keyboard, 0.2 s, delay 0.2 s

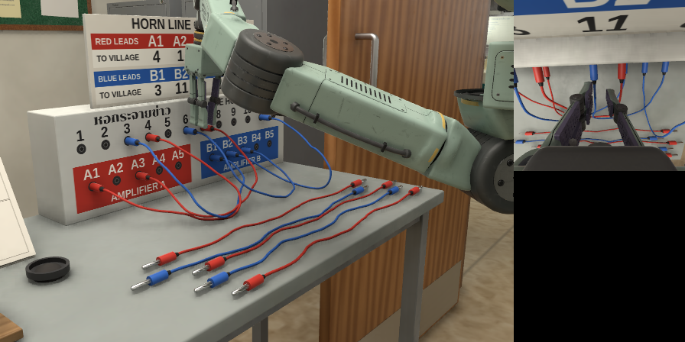R -108 156 1066, -9 99 8, 68 0 73, 22. Base. Camera 324, 0 25 97, 100 1 0

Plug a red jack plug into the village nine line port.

> d29 f1 w3 e8 z16
